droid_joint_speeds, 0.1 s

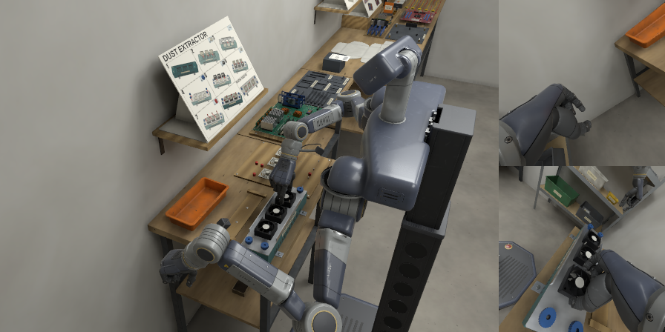R joints 52 73 -100 115 90 -56 -32, 338 -55 74, -1 1 -100, 0 100 1, 37, tips 15 10 125, 15 79 125, 6 45 62, -10 43 56, -22 42 51. L joints 93 59 -61 101 65 -84 -7, 418 465 153, -1 0 -100, -100 1 1, 11, tips 15 -29 125, 15 -65 126, 7 -44 74, -10 -40 66, -21 -39 60. Torso joints 552. Base. Camera -69 1030 1064, 36 -72 -59, -90 -45 -1

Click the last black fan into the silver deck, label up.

[0.01, -0.06, -0.07, -0.03, -0.06, 0.04, -0.04, 0.77, 0.000, 0.000, 0.000, 0.000, 0.000, 0.000, 0.000, 0.000, 0.000, 0.000, 0.000, 0.000, 0.000, 0.000, 0.000, 0.00, 0.00, 0.00, 0.00, 0.00, 0.00, 0.00, 0.89, 0.000, 0.000, 0.000, 0.000, 0.000, 0.000, 0.000, 0.000, 0.000, 0.000, 0.000, 0.000, 0.000, 0.000, 0.000, -0.001, 0.000, 0.000, 0.00]
